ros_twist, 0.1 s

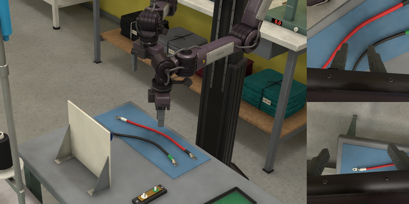R 363 -96 1000, 0 0 -100, 0 100 0, 110. L 516 72 939, 0 0 -100, 77 64 0, 36. Camera 1651 801 1831, -71 -48 -52, -58 82 4

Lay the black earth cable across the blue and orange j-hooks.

right_twist: {linear: {x: 0.000, y: 0.000, z: 0.000}, angular: {x: 0.00, y: 0.00, z: 0.00}}
right_gripper: {position: 0.110}
left_twist: {linear: {x: 0.077, y: -0.064, z: -0.011}, angular: {x: -0.03, y: -0.02, z: -0.67}}
left_gripper: {position: 0.036}
